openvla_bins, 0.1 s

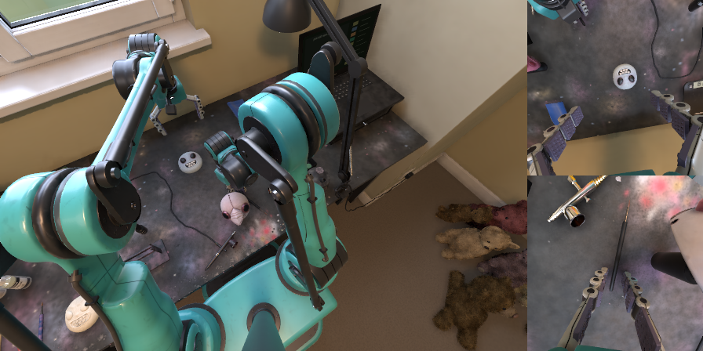R -91 59 835, 13 56 82, -65 67 -35, 28. L -266 -168 742, 0 47 88, -85 46 -25, 116. Camera 787, 0 -47 -88

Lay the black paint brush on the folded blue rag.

128 128 128 128 128 128 0 128 128 128 128 128 128 255
